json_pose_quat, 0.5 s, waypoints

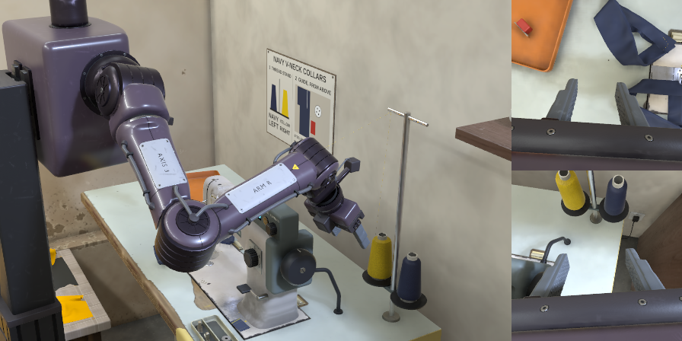R 479 -370 1049, 56 9 -82, 15 -99 0, 68. L 431 392 937, 42 -5 -91, -10 -99 1, 45. Base. Camera -397 -1333 1724, 51 77 -38, 83 -56 -1
{"right": {"position": [0.479, -0.370, 1.049], "rotation": [0.022, -0.951, -0.074, -0.298], "gripper": 0.068}, "left": {"position": [0.431, 0.392, 0.937], "rotation": [0.014, 0.975, -0.048, 0.216], "gripper": 0.045}, "base": [0.000, 0.000, 0.000]}

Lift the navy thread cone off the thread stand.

{"right": {"position": [0.478, -0.370, 1.028]}, "left": {"position": [0.431, 0.392, 0.915], "rotation": [0.014, 0.975, -0.048, 0.217]}}
